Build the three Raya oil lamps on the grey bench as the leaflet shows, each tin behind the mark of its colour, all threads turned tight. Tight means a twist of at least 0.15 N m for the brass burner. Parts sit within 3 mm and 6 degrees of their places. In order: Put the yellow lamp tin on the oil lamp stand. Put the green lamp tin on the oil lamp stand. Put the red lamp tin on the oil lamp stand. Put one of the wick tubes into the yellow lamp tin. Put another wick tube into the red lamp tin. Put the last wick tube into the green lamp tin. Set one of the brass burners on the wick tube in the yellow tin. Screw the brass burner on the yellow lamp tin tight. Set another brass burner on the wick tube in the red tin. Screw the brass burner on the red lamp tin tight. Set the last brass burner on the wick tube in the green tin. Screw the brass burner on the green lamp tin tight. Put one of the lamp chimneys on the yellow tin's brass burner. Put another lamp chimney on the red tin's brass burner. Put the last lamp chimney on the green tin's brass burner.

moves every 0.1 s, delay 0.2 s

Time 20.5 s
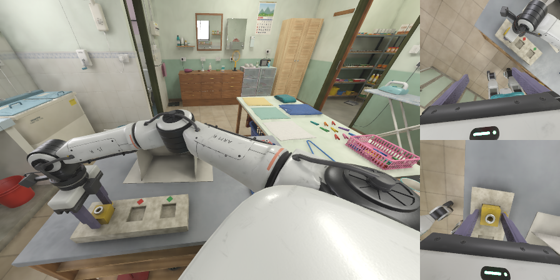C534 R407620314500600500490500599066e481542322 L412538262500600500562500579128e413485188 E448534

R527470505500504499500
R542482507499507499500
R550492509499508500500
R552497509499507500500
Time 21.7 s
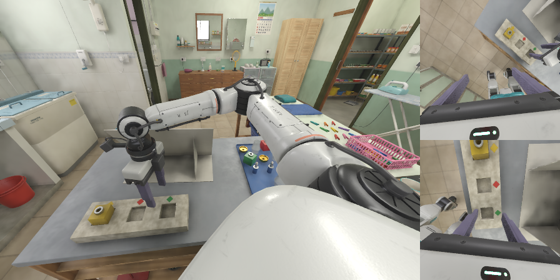C534 R458604323499600500515500599070e529530349 L412539262500600500562500579128e413485188 E448534

R550499519499508499500
R550500522500508499500
R548500524500507499500
R546499525500507499500
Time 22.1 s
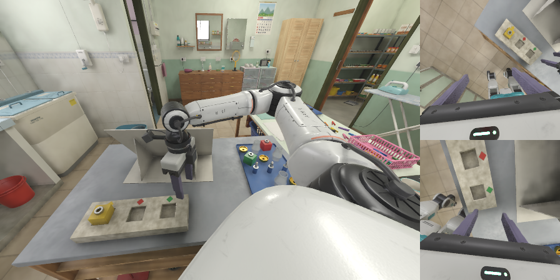C534 R480603330499600500527500596070e553533349 L412539262500600500562500579128e413485188 E448534

R545499527500508499500
R544499530500508499500
R542499532500508499500
R541499534500508499500
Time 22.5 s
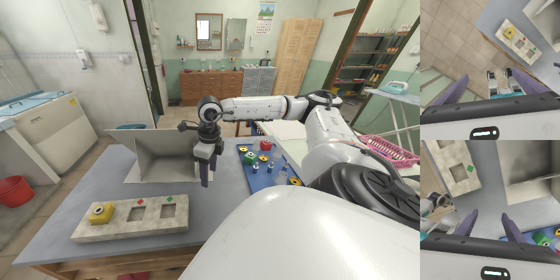C534 R501603341499600500538500593070e576538342 L412539262500600500562500579128e413485188 E448534

R539499536501508499500
R538499537501507499500e518507484
R537499537500507499500e513508487
R536499538500507500500
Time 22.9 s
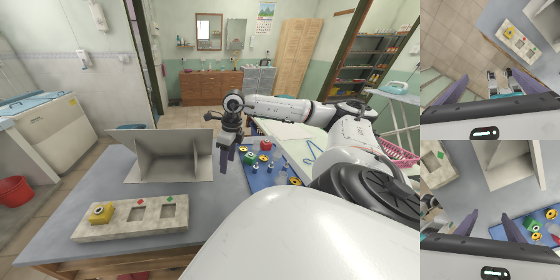C534 R519602356500600500549500587070e590541333 L412538262500600500562500579128e413485188 E448534

R536499539501507500500
R537499539501508499500
R536499538501508499500
R535501537501507499500
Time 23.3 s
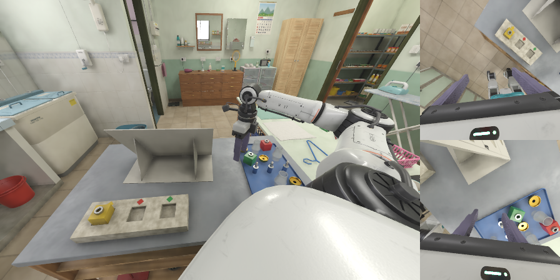C534 R535602373499600499558501582070e595544328 L412538262500600500562500579128e413485188 E448534

R529512532501506499500
R522524525501504499500
R512528514501502500500
R503524504501501500500e499504499
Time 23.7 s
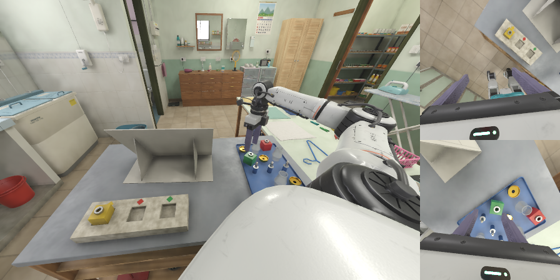C534 R550604388500600499566501575070e595543329 L412538262500600500562500579128e413485188 E448534

R499514500
R498505501
hold
hold
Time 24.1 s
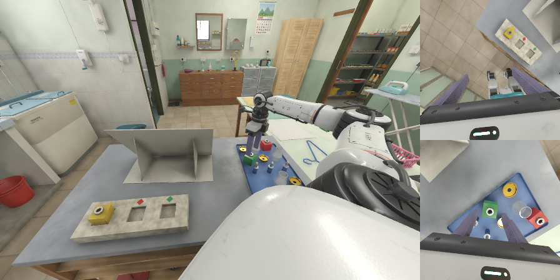C534 R553614392500600500568500573070e594544329 L412539262500600500562500579128e413485188 E448534

hold
R500506500
R499514500
R499522500
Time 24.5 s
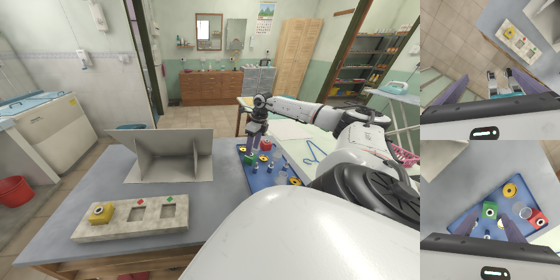C534 R553614392500600500568500573070e594544329 L412539262500600500562500579128e413485188 E448534

R500525500
R500520501
R500513500
R500506500
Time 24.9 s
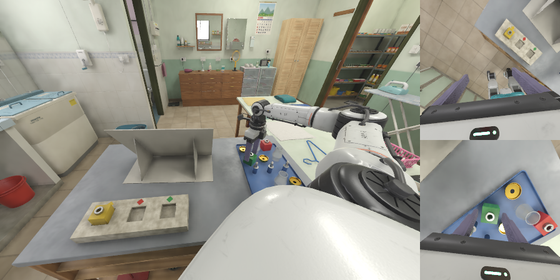C534 R553624392500600500568500573070e593543330 L412539262500600500562500579128e413485188 E448534

hold
hold
R500500500500500500472
hold
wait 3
